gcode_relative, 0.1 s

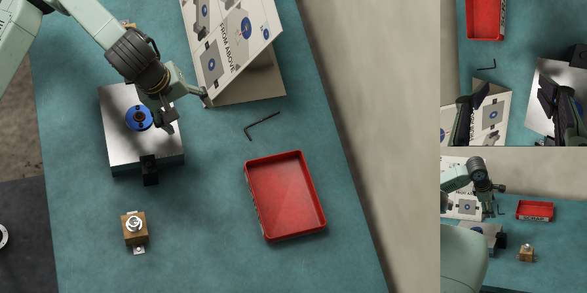R 691 -34 139, 40 -4 -91, -91 -12 -40, 82. Base. Camera 552 -738 1443, 13 42 -90, 98 -21 4

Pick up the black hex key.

G91 G1 X16.0 Y-0.5 Z-5.8 A3.3 B0.5 C-6.9 S75.2
